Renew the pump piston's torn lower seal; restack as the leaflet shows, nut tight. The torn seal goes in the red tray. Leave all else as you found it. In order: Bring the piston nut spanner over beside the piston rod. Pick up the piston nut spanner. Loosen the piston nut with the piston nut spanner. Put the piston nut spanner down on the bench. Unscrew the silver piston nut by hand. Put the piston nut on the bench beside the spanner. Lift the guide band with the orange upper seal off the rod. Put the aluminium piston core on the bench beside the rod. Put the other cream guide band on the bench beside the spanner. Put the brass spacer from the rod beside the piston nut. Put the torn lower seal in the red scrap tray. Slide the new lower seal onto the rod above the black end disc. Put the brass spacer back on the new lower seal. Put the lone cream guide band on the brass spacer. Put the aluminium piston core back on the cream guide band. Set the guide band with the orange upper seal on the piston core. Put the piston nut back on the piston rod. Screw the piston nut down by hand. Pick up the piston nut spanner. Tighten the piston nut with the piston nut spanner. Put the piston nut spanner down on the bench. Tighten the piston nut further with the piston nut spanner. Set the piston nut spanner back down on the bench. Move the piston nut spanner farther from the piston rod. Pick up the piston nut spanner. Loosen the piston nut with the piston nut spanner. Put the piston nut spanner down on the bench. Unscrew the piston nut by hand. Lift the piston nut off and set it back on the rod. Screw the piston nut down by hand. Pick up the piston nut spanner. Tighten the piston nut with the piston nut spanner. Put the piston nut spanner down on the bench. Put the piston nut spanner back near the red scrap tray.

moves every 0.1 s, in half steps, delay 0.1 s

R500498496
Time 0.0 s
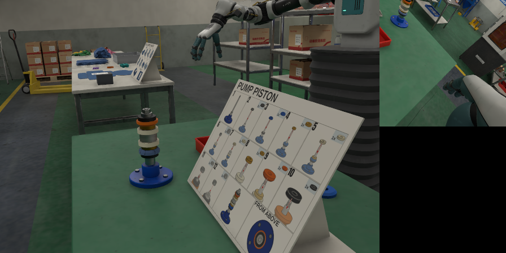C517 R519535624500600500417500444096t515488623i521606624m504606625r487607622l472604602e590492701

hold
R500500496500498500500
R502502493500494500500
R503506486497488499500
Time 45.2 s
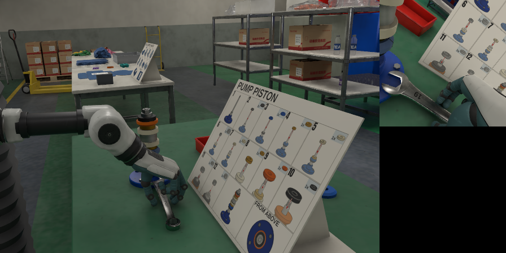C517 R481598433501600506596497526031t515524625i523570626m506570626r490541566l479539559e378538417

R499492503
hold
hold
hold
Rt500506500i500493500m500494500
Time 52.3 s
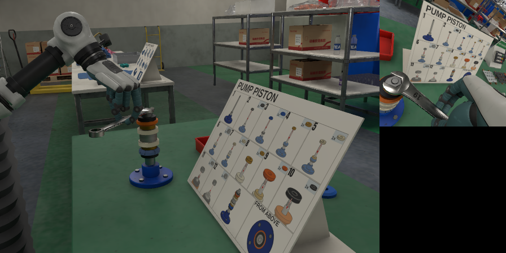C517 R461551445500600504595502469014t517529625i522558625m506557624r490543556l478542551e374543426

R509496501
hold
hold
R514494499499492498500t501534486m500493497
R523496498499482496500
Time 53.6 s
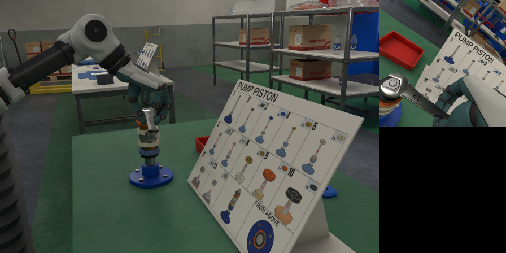C517 R477552445501600504597497524014t514531624i523560625m506560625r490543556l478542551e382533409

R548494529502436499500
R545494534502436499500t504532486
R541496540502434499500m500488494
R535496540499436498500
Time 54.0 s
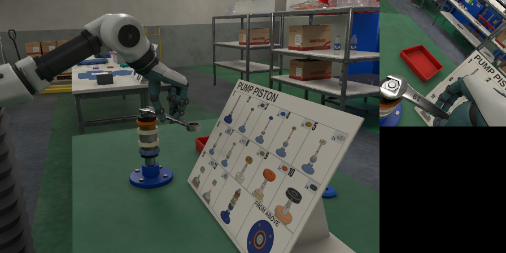C517 R487551450500600506578497563014t514531624i523560626m506560625r490543556l478542551e393528414

R525496535499448498500
R515494528500462500500
R504494516500478500500
R498494507
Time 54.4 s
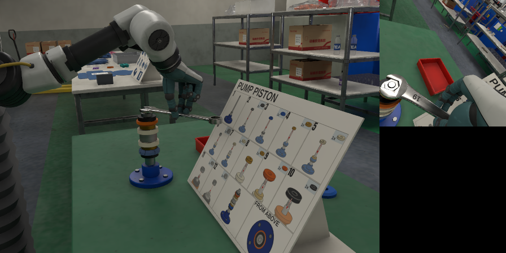C517 R492551457498600505554497584014t514532624i523560626m507560625r490543556l478542551e404523424

hold
hold
R495496498500504500500
R492496497500508500500
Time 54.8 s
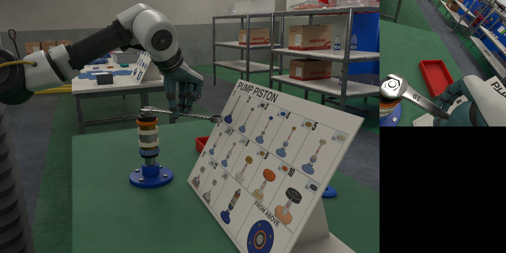C517 R492551457498600505552496585014t514532624i523560626m507560625r490543556l478542551e405523426

R491496493500510500500
R493494492500510500500
R498496494
R505494496
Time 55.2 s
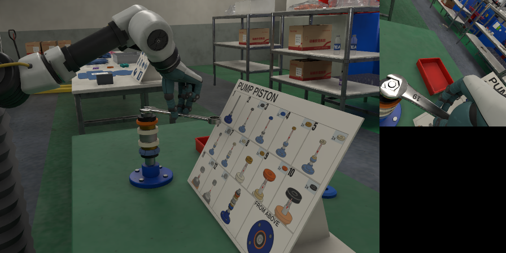C517 R492551455498600506557496582014t514532624i523560626m507560625r490543556l478542551e404524424

R509496496
R509494496
hold
R499494498
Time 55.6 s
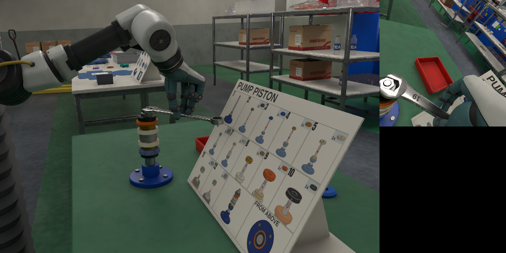C517 R493552455498600506558496582014t514532624i523560626m507560625r490543556l478542551e405523424

hold
Rt505532486
hold
hold
hold
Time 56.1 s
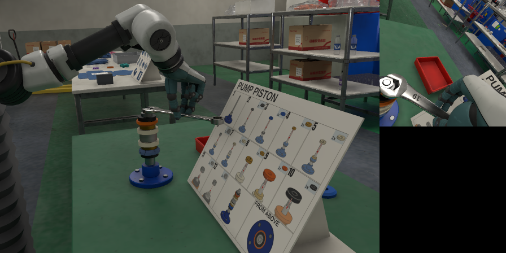C517 R494551454498600506558496582014t515532624i523560626m507560625r490543556l478542551e405522424

R496494500
hold
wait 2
R500496500
R507496497499500498500t503530487i498484494m499488495
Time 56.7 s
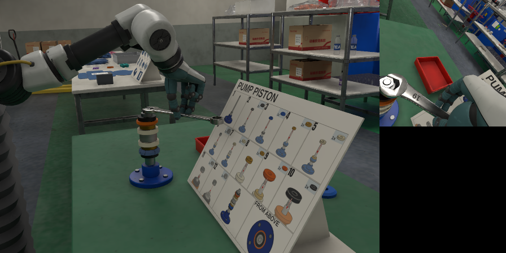C517 R493551454498600506558496582014t515532624i523560626m507560625r490543556l478542551e405522424

R520494492t503529488m499489495
R532490488i498485494
R533486485t503528489i498485495
R523482482i497486495
